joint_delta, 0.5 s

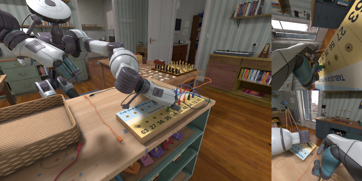R joints 137 69 -91 111 89 -53 55, 765 -252 228, 0 48 -88, 100 0 0, 11, tips 24 36 133, 26 81 135, 9 54 93. L joints 122 -1 -98 45 29 -88 39, 1029 42 66, 3 77 -63, -100 -3 -9, 0, tips 21 -47 132, 33 -69 136, 9 -54 82. Torso joints 282. Camera 1193 -467 372, -53 74 -41, 82 58 -2

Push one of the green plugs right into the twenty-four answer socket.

R500498500498500500499501t500500500i500500500m500500500 L489498500493497506501500t506487493i497515492m500498496
